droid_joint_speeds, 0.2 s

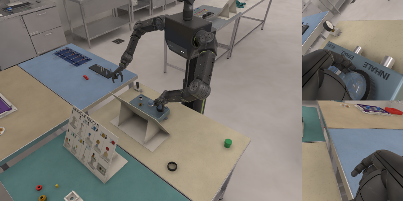R joints -2 70 -38 109 8 -30 107, 440 -332 160, 22 41 -88, 88 -47 0, 32, tips 13 8 104, 13 70 105, 5 37 62, -8 34 55, -18 33 50. L joints 56 36 -115 100 73 -23 -35, 304 48 72, 0 1 -100, 16 99 1, 65, tips 12 0 105, 20 -78 106, 5 -78 105, -8 -33 54, -18 -33 49. Torso joints 922. Base. Camera 1054 987 1154, -44 -62 -64, -81 59 -2

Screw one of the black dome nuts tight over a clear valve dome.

[0.00, 0.01, 0.00, 0.00, 0.01, 0.00, 0.00, 0.60, 0.000, 0.000, 0.000, 0.000, 0.000, 0.000, 0.000, 0.000, 0.000, 0.000, 0.000, 0.000, 0.000, 0.000, 0.000, -1.64, 0.32, 1.71, 0.43, -2.41, -0.75, 2.38, 0.20, 0.000, 0.000, 0.000, 0.000, 0.000, 0.000, 0.000, 0.000, 0.000, 0.000, 0.000, 0.000, 0.000, 0.000, 0.000, -0.003, 0.000, 0.000, 0.00]
